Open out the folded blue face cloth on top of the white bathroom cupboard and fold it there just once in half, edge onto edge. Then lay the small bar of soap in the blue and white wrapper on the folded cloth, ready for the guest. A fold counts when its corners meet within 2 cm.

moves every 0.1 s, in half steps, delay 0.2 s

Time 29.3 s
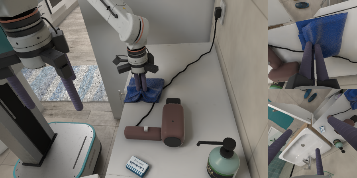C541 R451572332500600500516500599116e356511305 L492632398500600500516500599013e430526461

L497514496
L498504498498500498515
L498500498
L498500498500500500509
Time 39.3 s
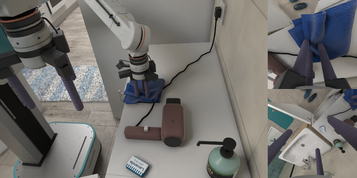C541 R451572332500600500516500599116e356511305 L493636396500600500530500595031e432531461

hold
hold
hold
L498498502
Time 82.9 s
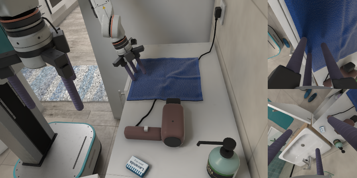C541 R451572332500600500516500599116e356510305 L489638431530595495594469483050e432515500

L496502503500500500472
L494504501
L494502501500500500486
L494502501
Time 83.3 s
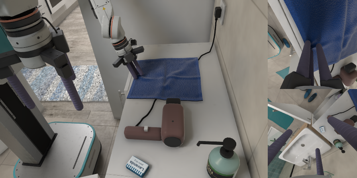C541 R451572332500600500516500599116e356510305 L489639431530595495594469484022e432515500

L494502503
hold
L498500500
L500500500
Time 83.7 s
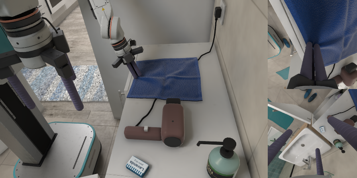C541 R451572332500600500516500599116e357510305 L488639431530595495594469483009e432515500

L500498500
L502492500
L502482500
L508464499
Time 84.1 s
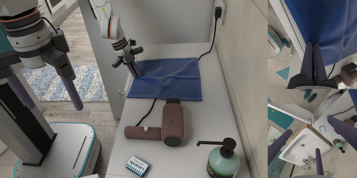C541 R451572332500600500516500599116e356510305 L488639431530595495594469483009e432515500

L512452498
L506464499
L500486502
hold
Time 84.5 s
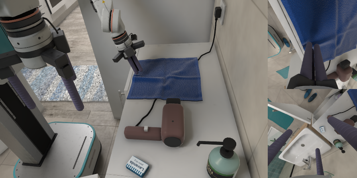C541 R451572332500600500516500599116e357510305 L490631431530595495594469483009e431512502

hold
hold
L492510489498500490528
L487522480497500482500
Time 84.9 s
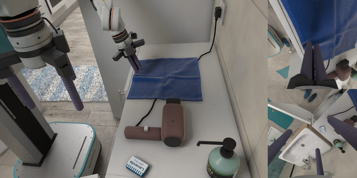C541 R451572332500600500516500599116e356510305 L490631431530595495594470483009e430512502

L487532484498500486500
L493534493
L498524498
L500510502498500500491
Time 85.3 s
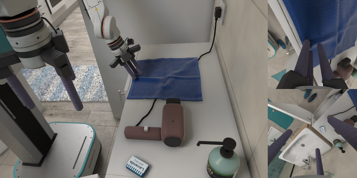C541 R451572332500600500516500599116e356510305 L488636428538592493591461484037e429510494

L496502503
L494504503500500500485
hold
L498502500500500500491
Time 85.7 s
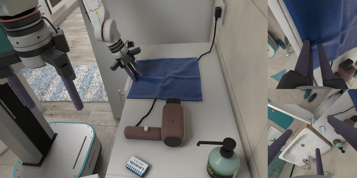C541 R451572332500600500516500599116e357510305 L488639428538592493591461484023e429511493

L496502501500500500491
L496502501500500500496
hold
L498502500
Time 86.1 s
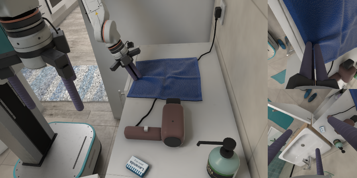C541 R451573332500600500516500599116e357510305 L488639428538592493591461484011e429511492

L502502500
L502498502
L500492502
L500482502
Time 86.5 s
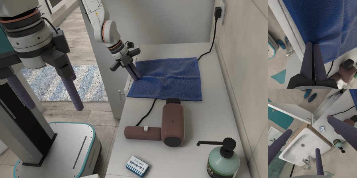C541 R451572332500600500516500599116e357510305 L488639428538592493591461484009e429511492

L506464499e495492519
L512450498e494490523
L508464501e496492515
Le499498504
